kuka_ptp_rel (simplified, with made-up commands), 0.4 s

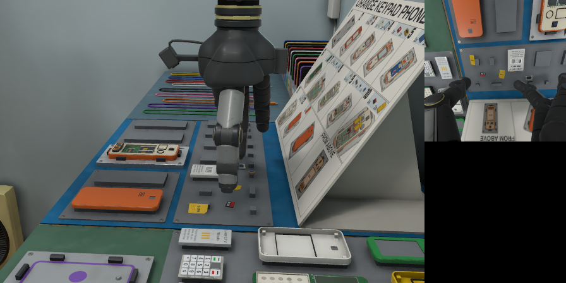R joints 25 62 19 73 -26 49 -82, 857 -211 57, 0 -4 -100, 11 99 -4, 92, tips 0 -64 176, 30 125 157, 0 51 178, -30 125 157. Torso joints 574. Camera 866 -776 293, -7 93 -35, 100 7 0

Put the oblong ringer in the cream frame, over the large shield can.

PTP_REL {A1 -1.82, A2 -0.06, A3 0.89, A4 0.99, A5 0.65, A6 -0.87, A7 1.28}
GRIP(61.0)
SET_thumb({thumb_x 0.0, thumb_y 10.0, thumb_z 0.1})
SET_middle({middle_x 0.0, middle_y -13.5, middle_z -16.7})
